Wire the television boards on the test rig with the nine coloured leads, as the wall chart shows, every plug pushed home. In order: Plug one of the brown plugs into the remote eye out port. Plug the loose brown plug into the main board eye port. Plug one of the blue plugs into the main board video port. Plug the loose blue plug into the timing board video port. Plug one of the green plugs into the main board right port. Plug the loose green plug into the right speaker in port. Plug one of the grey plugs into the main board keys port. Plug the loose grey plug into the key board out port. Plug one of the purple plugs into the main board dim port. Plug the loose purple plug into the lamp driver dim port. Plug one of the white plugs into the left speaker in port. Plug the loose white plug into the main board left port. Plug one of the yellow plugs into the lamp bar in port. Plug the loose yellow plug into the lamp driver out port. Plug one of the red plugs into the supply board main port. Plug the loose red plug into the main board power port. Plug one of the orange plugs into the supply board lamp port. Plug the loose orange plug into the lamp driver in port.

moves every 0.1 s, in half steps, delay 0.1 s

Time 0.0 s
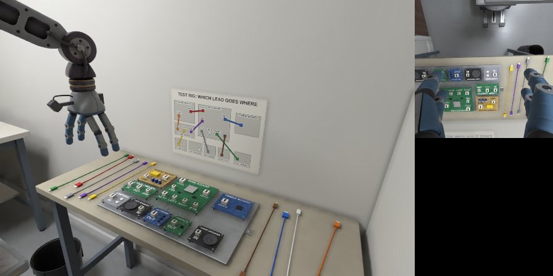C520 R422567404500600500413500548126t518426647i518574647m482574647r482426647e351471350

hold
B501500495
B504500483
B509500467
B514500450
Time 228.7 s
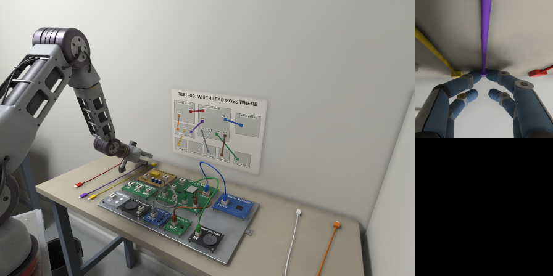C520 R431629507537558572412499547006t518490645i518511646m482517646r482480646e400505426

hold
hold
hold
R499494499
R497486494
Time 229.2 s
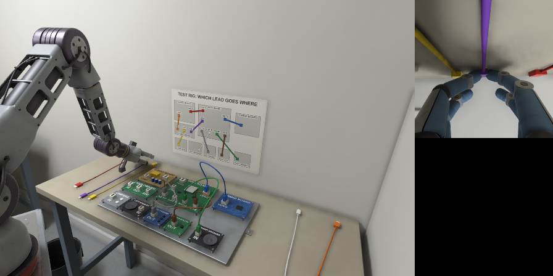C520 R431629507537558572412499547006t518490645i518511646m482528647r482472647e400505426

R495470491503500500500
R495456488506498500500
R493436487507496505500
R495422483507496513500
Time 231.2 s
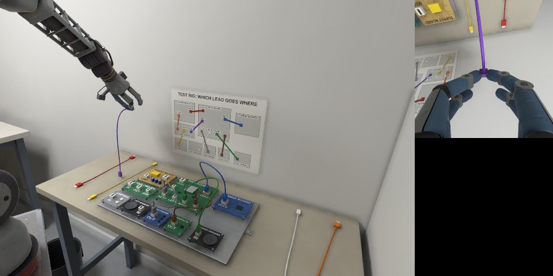C520 R424558494533579551421494561006t518490645i518511646m482528647r482472647e390472375

R495480486491560508500
R494484479494562508500
R494490473493564510500
R496496466491564508500
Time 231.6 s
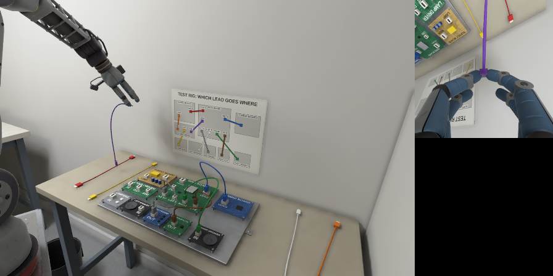C520 R424554490546584529452496587006t518490645i518511646m482528647r482472647e388474381

R500504462490566507500
R505512458489566502500
R510518458490566501500
R516518461493564498500
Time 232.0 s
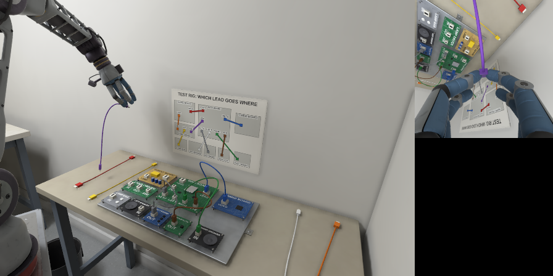C520 R424554482549587502495500600006t518490645i518511646m482528647r482472647e388477389

R520520465499560499500
R522522471503552497500
R526522476507542496500
R528526480509530498500
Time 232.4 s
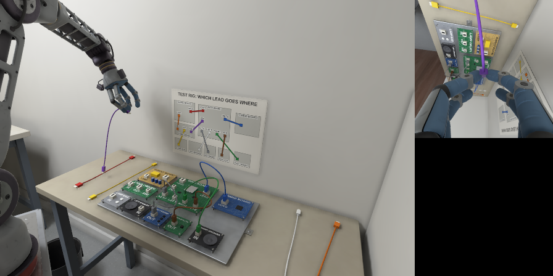C520 R428558474546587481536502593006t518490645i518511646m482528647r482472647e390480395

R532530481506518497500
R536534480504506499500
R542540478500498503500
R549546471500496508500
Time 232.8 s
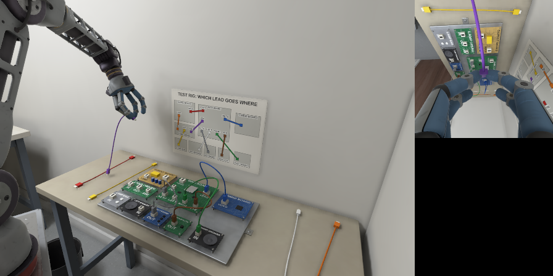C520 R434564470544587478549497587006t518490645i518511646m482528647r482472647e393480395

R557554467499496517500
R563558459503498524500
R567562455507500531500
R571566453513502537500
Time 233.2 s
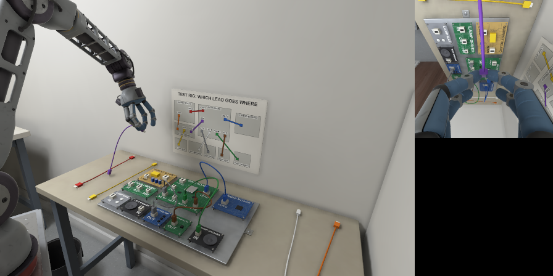C520 R445575464535591479547502588006t518490645i518511646m482528647r482472647e399480393

R573568455517502542500
R571572456524504543500
R565574459528504542500
R561578463531504542500
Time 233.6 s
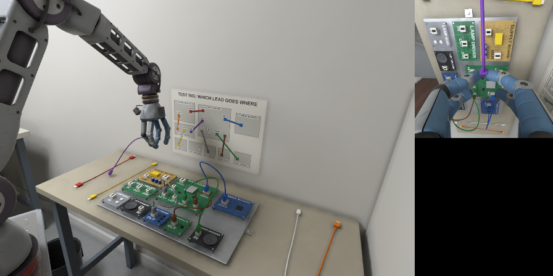C520 R458589455509599489547506588006t518490645i518511646m482528647r482472647e411481390

R552578468531502545500
R546576471531502548500
R541570476531502545500
R532564481532502541500
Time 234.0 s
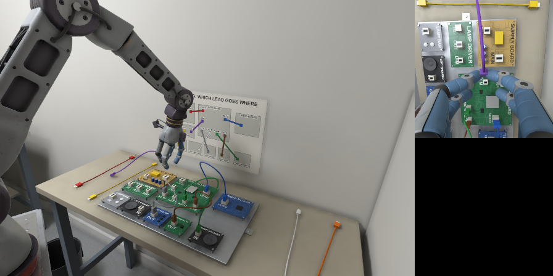C520 R469604449478597509548503588006t518490645i518511646m482528647r482472647e429487389

R525558485530502535500
R520548490524502526500
R514538492516502518500
R509526495508502512500
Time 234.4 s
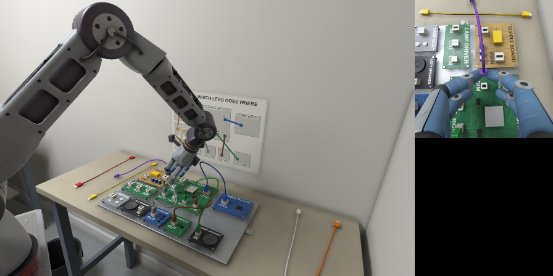C520 R474616446455585528549498587006t518490645i518511646m482528647r482472647e446497389

R504520496
R503512497
R501506499
hold
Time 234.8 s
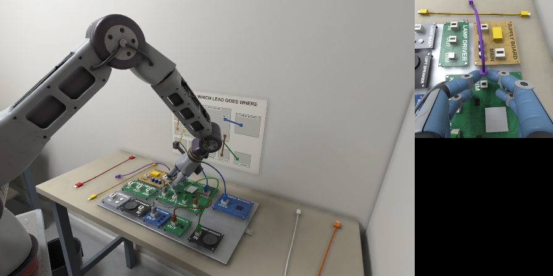C520 R475620445451581531550497586006t518490645i518511646m482528647r482472647e450501389

hold
hold
R506502497497500497500
R510504493495500494500
R513506493493500493500
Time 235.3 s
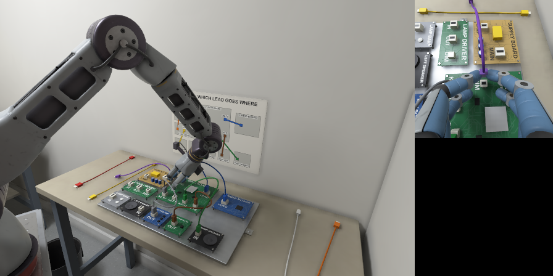C520 R476621445451582531550498586006t518490645i518511646m482528647r482472647e451502389

R510506493496502493500
R506506497
R501506499
R501508501
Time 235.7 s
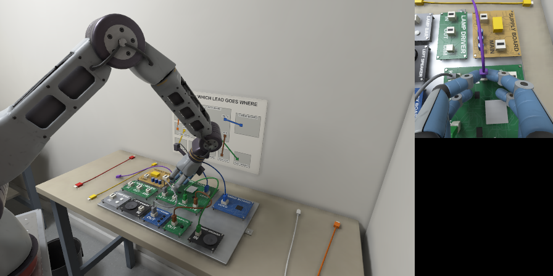C520 R478622444455585529551498586006t518490645i518511646m482528647r482472647e450501389

R500508500
R500508500496500496500
R499506499493500490500
R500506500491500484500
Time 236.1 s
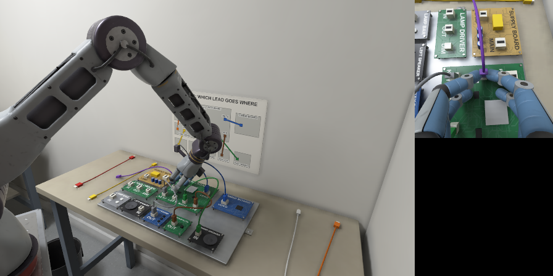C520 R478624444456585528551498586006t518490645i518511646m482528647r482472647e451502389

R501506499491500484500
R501508499489500483500
R503512497489500483500
R499512499489500483500
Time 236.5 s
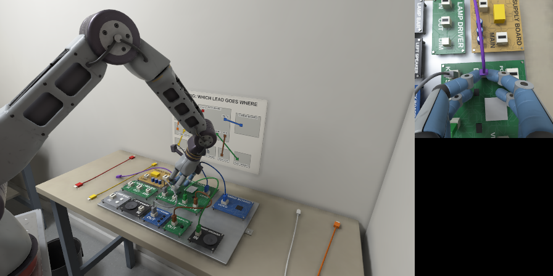C520 R479624444465591523551498586006t518490645i518511645m482528647r482472647e447499390

R499514499489500485500
R497512500492500488500
R500516500m500499500
R500516500
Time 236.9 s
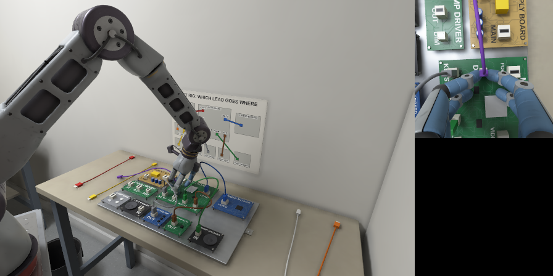C520 R479625443474595517550498586006t518490645i518511645m482528646r482472647e443497392

R501520499
hold
hold
R500510500
R499500499
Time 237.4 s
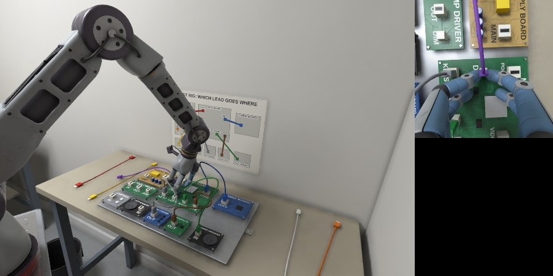C520 R479625443475595517550498586005t518490645i518511645m482528646r482472646e443497392

R499500499
Rm500501500
hold
hold
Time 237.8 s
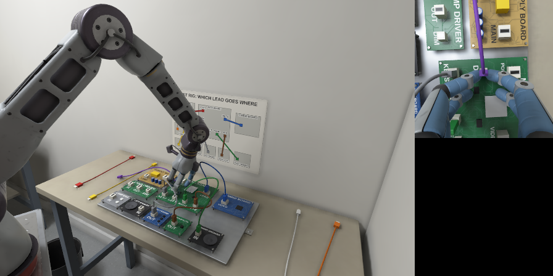C520 R479625444475595517550498586006t518490645i518511645m482528647r482472646e443497392

Rt500518491i500472485m500499500
Rt500499500i500499500
R503492497i500499500m500501500
R509476495i500499500m500501500r500501500
R512450492500502500500r500502500
R512426489500504500500m500499500
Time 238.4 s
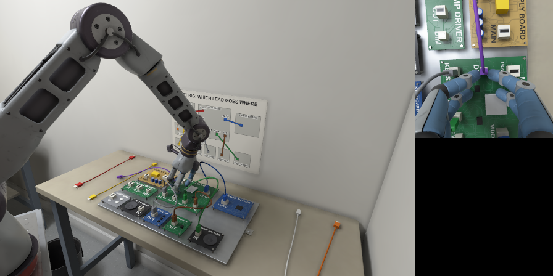C520 R479623443475595517550498586010t518487645i518513646m482528647r482472646e442496391

R507400490503510497500t500498500i500501499m500498500r500503500
R499378493506520495500t500494501i500506500m500497500
R489362497509530495500t500494501i500507500m500497500r500503500
R479360501512536495500t500495501i500506501m500497500r500503500
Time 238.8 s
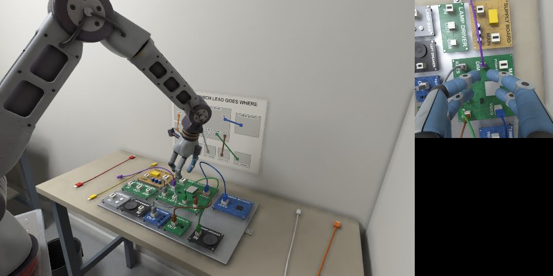C520 R481604441478595520557495582011t518486645i518513645m482527647r482475646e434487383

R464374506510548502500t500497501m500497500r500503500
R446400512507566513500i500502501m500497500r500503500
R431446520500578530500m500497500r500503500
R423492525494580541500m500497500
